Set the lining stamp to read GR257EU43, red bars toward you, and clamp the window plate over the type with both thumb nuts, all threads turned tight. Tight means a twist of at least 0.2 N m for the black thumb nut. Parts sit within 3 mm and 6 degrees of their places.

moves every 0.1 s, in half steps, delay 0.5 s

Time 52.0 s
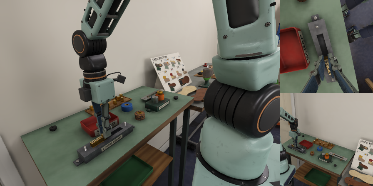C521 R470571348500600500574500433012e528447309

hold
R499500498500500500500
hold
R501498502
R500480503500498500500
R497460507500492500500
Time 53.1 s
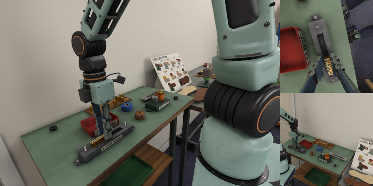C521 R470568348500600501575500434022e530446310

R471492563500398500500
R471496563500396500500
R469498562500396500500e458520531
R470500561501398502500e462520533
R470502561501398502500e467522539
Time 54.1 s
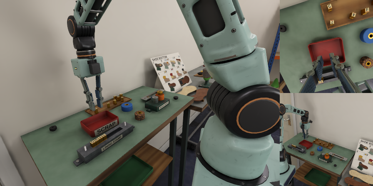C521 R455558379501600500552499585022e512454325

R481530541501432502500
R486530522501458502500
R494528509501482502500
R500516503500494500500
hold
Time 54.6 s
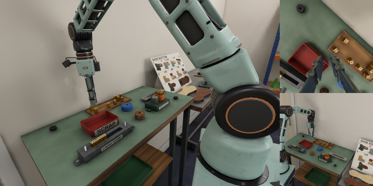C521 R448562396501600500462501592022e505462339

R500500500
hold
R500502500
R500510500
R500518500
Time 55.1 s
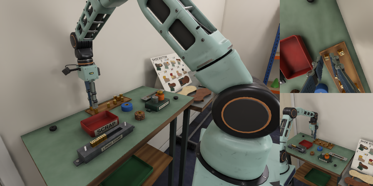C521 R445568401501600500438501578022e502465343

R500522500
R500520500
R500514500
R500508500501500502478
R500504500
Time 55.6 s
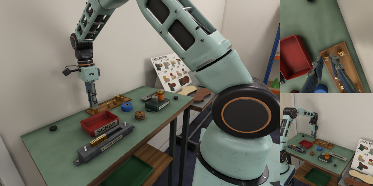C521 R445570401501600500438501578022e502466344

hold
hold
hold
hold
R500496500
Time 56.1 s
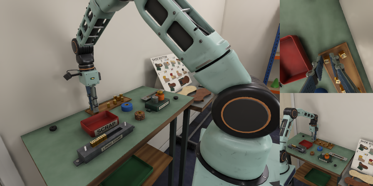C521 R445574401500600500438500578016e501466344

R500478500
R502458496500506500500
R512444479500536500500
R522438459500570500500
R530450446499590498500
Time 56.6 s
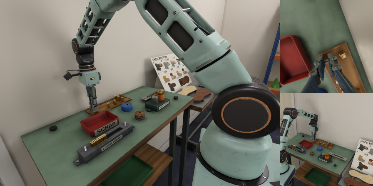C521 R445573401500600500438500578012e501466344

R533466444499598498500
R535478443499602498500e526470444
R535482440499604498500
R533488439499604498500
R532492442499604498500
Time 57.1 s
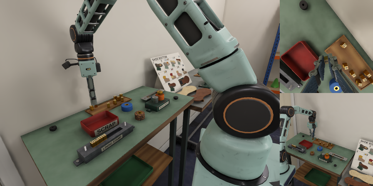C521 R450560393500600501479499598012e508458335

R534494441500604500500
R535496440500606500500
R534500441499606498500
R534506441499604498500
R534510441500602500500
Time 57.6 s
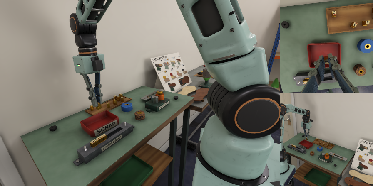C521 R459555377500600501569500572012e517451321

R533514444500602500500
R528520453498588501500
R522528459497572500500
R514530475499544498500
R505526489500520500500
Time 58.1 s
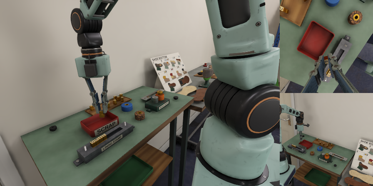C521 R468556360500600501598500482012e531445314

R502516496
R503504500500502500500
R501500502
hold
hold
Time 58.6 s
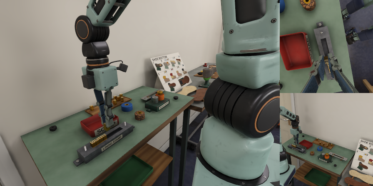C521 R473563351501600500575500434012e535444313

R499504498
R499508498
R500510500
R500508500
R500508500
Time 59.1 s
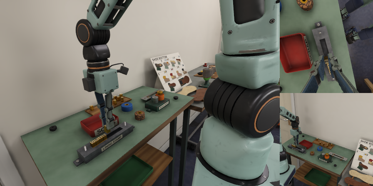C521 R473564351501600500574500433012e535445313

R499510498e491504491
R499510498e489504491
R499510498
R501510502
R500510500
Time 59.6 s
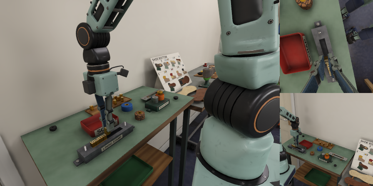C521 R473566351501600500574500433012e533445313

R499508498
R498510497
R499510498
R499508498
hold
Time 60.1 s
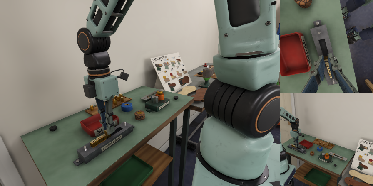C521 R473569351501600500574500433012e530446311

hold
hold
R500500500500500500510
hold
hold
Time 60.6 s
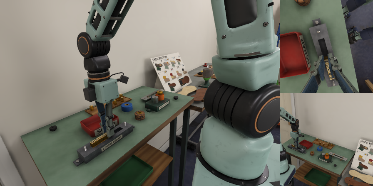C521 R472571351501600501574500433012e528446311

R500500500
R500490500
R500468503
R499454526500488500500
R497452564500468500500
R494460598500454500500
